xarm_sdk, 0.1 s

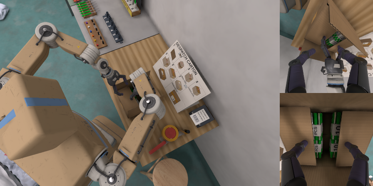R 450 -111 119, 0 0 -100, -87 49 0, 102, tips 0 -59 146, 0 59 146. L 397 -24 222, 10 -52 -85, 97 25 -3, 60, tips 0 39 146, 0 -38 146. Base. Camera 130 -288 1133, 31 17 -94, 58 -82 4
right.set_servo_cartesian([450.1, -111.4, 119.0, -179.9, 0.0, -119.4])
right.set_gripper_position(686)
right.move_thumb(0.0, -59.4, 145.9)
right.move_index(0.0, 58.9, 146.4)
left.set_servo_cartesian([397.2, -23.8, 221.8, -177.8, 31.8, 105.6])
left.set_gripper_position(407)
left.move_thumb(0.0, 39.3, 146.1)
left.move_index(0.0, -37.7, 146.5)
base.move(0.0, 0.0, 0.0)

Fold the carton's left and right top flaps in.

right.set_servo_cartesian([449.6, -111.2, 116.7, -180.1, 0.1, -119.3])
right.set_gripper_position(680)
right.move_thumb(0.0, -57.0, 146.4)
right.move_index(0.0, 59.5, 146.5)
left.set_servo_cartesian([421.6, -3.8, 228.9, -171.1, 37.4, 105.5])
left.move_thumb(0.0, 39.6, 145.7)
left.move_index(0.0, -38.2, 146.5)
